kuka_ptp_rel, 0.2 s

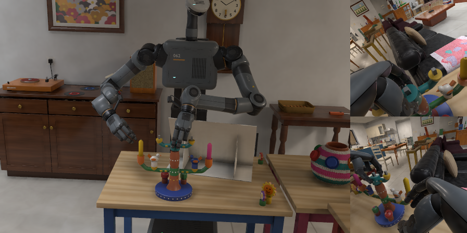R joints -14 48 0 121 83 -51 16, 464 -229 213, -10 72 -69, 99 15 1, 39, tips 17 19 124, 26 75 125, 6 75 125, -13 40 67. L joints 39 30 -58 109 16 -79 79, 549 -28 228, 0 -20 -98, -100 -3 1, 31, tips 17 -24 123, 26 -72 125, 6 -70 124, -14 -43 56. Torso joints 737. Base. Camera 1977 69 754, -96 -7 -28, -8 100 3

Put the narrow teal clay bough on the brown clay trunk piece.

R: GRIP(39.3)
L: PTP_REL {A1 0.10, A2 0.22, A3 -0.85, A4 -0.58, A5 -0.20, A6 0.91, A7 0.62}
L: GRIP(16.2)
L: SET_thumb({thumb_x -1.6, thumb_y 0.1, thumb_z 0.1})
